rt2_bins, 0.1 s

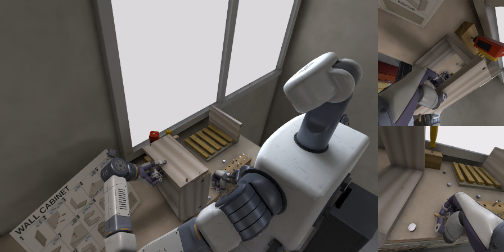R 386 -106 -4, 15 36 -92, 93 -38 0, 0, tips 18 36 106, 19 53 108, 7 44 67, -10 41 59, -21 40 54. L 482 123 252, -16 -99 1, -1 1 100, 10, tips 14 -33 124, 24 -59 125, 5 -59 125, -10 -43 56, -22 -42 51. Base. Camera -71 545 1031, 54 -55 -64, -69 -73 4

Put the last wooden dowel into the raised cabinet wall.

0 128 128 128 128 128 128 255 128 128 128 128 128 128 128 128 128 128 128 128 128 128 128 128 125 128 128 128 126 255 128 128 128 128 128 128 128 128 128 128 128 128 128 128 128 128 128 128
